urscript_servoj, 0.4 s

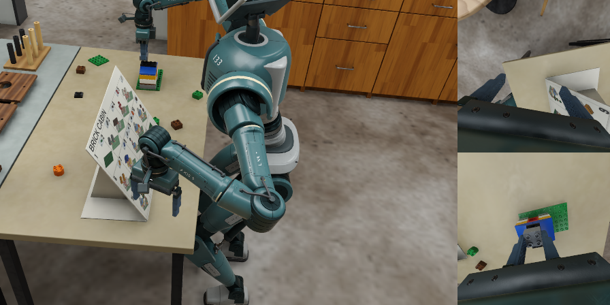R joints 111 73 -113 109 -85 86 32, 413 -366 896, 0 0 -100, 4 -100 0, 30. L joints -48 68 60 134 86 -108 92, 249 419 899, -1 0 -100, 92 -40 -1, 110. Torso joints 317. Base. Camera 117 1258 1802, -4 -76 -64, -99 -3 10
servoj([1.9391, 1.2745, -1.9649, 1.8993, -1.4823, 1.4931, 0.5587]) # right
rq_move(185) # right
servoj([-0.8375, 1.1896, 1.0555, 2.3362, 1.5095, -1.8816, 1.6044]) # left
rq_move(0) # left
set_torso([0.317])
set_base([0.000, 0.000, 0.0000])

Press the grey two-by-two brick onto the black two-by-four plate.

servoj([1.9321, 1.2740, -1.9670, 1.9028, -1.4882, 1.4836, 0.5646]) # right
rq_move(207) # right
